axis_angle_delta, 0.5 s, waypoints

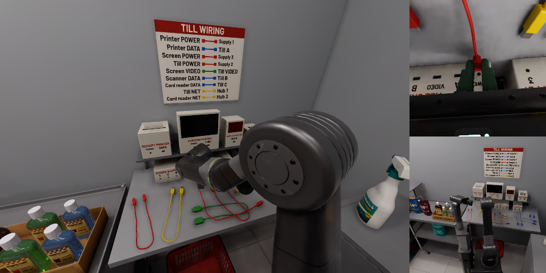R 111 581 960, 13 50 -86, -97 24 0, 11. Base. Head 60 24. Camera -124 82 1426, 46 79 -41, 86 -51 0

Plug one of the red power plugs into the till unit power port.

position: 0.5 1.7 0.1; gripper: 0.0
base: 0.0 0.0 0.0
head: -0.1 0.1
